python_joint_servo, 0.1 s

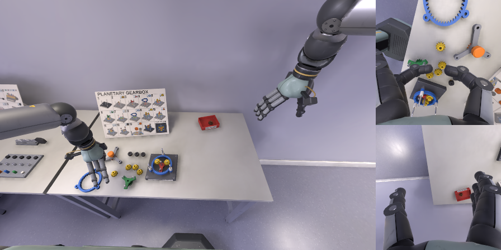R joints 142 41 -138 100 -76 35 47, 528 -326 396, 0 0 -100, 0 100 0, 126, tips 0 -75 145, 23 74 147, 0 74 147, -23 74 147. L joints 105 67 -127 107 -67 1 -31, 447 408 130, -3 -1 -100, 94 35 -3, 19, tips 0 20 129, 23 -101 131, 0 -17 130, -23 -102 129. Torso joints 866. Base. Camera 135 2 742, 68 2 -73, 2 -100 0
right.servo_j([2.480, 0.716, -2.405, 1.737, -1.320, 0.604, 0.816])
right.gripper.move(0.126)
right.move_thumb(0.000, -0.075, 0.145)
right.move_index(0.023, 0.074, 0.147)
right.move_middle(0.000, 0.074, 0.147)
right.move_ring(-0.023, 0.074, 0.147)
left.servo_j([1.835, 1.163, -2.213, 1.860, -1.174, 0.012, -0.548])
left.gripper.move(0.019)
left.move_thumb(0.000, 0.020, 0.129)
left.move_index(0.023, -0.101, 0.131)
left.move_middle(0.000, -0.017, 0.130)
left.move_ring(-0.023, -0.102, 0.129)
torso.move(0.866)
base.move(0.000, 0.000, 0.000)

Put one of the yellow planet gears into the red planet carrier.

right.servo_j([2.480, 0.716, -2.405, 1.736, -1.320, 0.604, 0.816])
left.servo_j([1.654, 1.136, -2.141, 1.785, -1.094, -0.047, -0.587])
left.gripper.move(0.020)
left.move_index(0.023, -0.103, 0.129)
left.move_middle(0.000, -0.018, 0.130)
left.move_ring(-0.023, -0.102, 0.130)
base.move(0.000, 0.000, 0.001)
